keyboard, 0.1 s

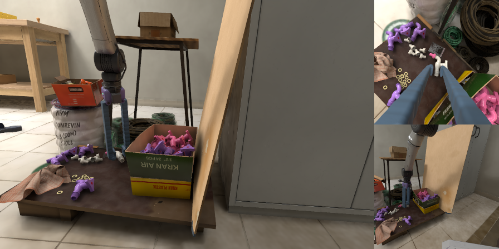R -293 401 848, -4 98 21, 84 -8 54, 32. Camera 560, 1 29 96, 100 -4 0

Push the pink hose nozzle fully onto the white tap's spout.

> a1 r7 w5 z4
